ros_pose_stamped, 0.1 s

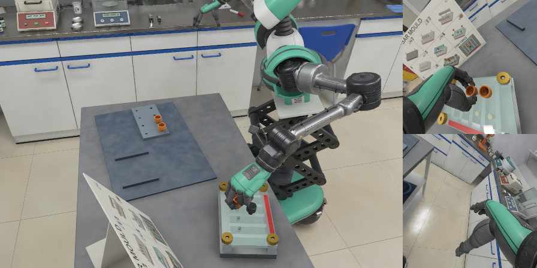R 390 -308 207, 0 0 -100, 100 0 0, 96, tips 15 -12 123, 21 106 124, 4 106 125, -13 107 122, -28 104 102. L 286 697 86, 2 1 -100, -86 -51 -2, 20, tips 15 -29 124, 24 -64 126, 6 -64 125, -10 -40 59, -19 -36 58. Base. Camera 398 1369 844, 0 -79 -61, -100 -2 3
right_pose: {position: {x: 0.3898, y: -0.3084, z: 0.2066}, orientation: {x: 0.707, y: 0.707, z: 0.000, w: 0.000}}
right_gripper: {position: 0.0960}
right_thumb: {thumb_x: 0.0150, thumb_y: -0.0120, thumb_z: 0.1231}
right_index: {index_x: 0.0211, index_y: 0.1056, index_z: 0.1242}
right_middle: {middle_x: 0.0040, middle_y: 0.1063, middle_z: 0.1253}
right_ring: {ring_x: -0.0125, ring_y: 0.1067, ring_z: 0.1216}
right_little: {little_x: -0.0281, little_y: 0.1044, little_z: 0.1022}
left_pose: {position: {x: 0.2862, y: 0.6966, z: 0.0863}, orientation: {x: -0.870, y: 0.493, z: -0.007, w: 0.007}}
left_gripper: {position: 0.0195}
left_thumb: {thumb_x: 0.0146, thumb_y: -0.0294, thumb_z: 0.1242}
left_index: {index_x: 0.0245, index_y: -0.0642, index_z: 0.1257}
left_middle: {middle_x: 0.0056, middle_y: -0.0636, middle_z: 0.1252}
left_ring: {ring_x: -0.0100, ring_y: -0.0399, ring_z: 0.0587}
left_little: {little_x: -0.0192, little_y: -0.0359, little_z: 0.0578}
base: {forward: 0.0000, left: 0.0000, turn_left: 0.000}

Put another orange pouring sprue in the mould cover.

left_pose: {position: {x: 0.2863, y: 0.6967, z: 0.0803}, orientation: {x: -0.870, y: 0.493, z: -0.007, w: 0.008}}
left_gripper: {position: 0.0041}
left_thumb: {thumb_x: 0.0157, thumb_y: -0.0404, thumb_z: 0.1212}
left_index: {index_x: 0.0230, index_y: -0.0561, index_z: 0.1237}
left_middle: {middle_x: 0.0055, middle_y: -0.0594, middle_z: 0.1237}
left_ring: {ring_x: -0.0104, ring_y: -0.0399, ring_z: 0.0579}
left_little: {little_x: -0.0180, little_y: -0.0360, little_z: 0.0583}
base: {forward: 0.0000, left: 0.0001, turn_left: 0.000}
